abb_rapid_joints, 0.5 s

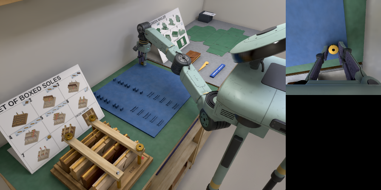R joints 39 102 -84 26 -90 103 -91, 858 -302 32, 0 0 -100, 98 -20 0, 28. Torso joints 601. Base. Camera 92 779 831, 44 -63 -64, -80 -59 3
MoveAbsJ [38.6,101.7,-83.9,25.6,-90.3,103.1,-90.7], vmax, fine, tool0;
g_MoveTo 28.4;
Set_torso [601.1];
Set_base [0.0,0.0,0.0];

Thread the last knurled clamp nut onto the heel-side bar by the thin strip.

MoveAbsJ [44.8,104.1,-81.6,38.8,-88.5,103.2,-84.7], vmax, fine, tool0;
g_MoveTo 18.5;
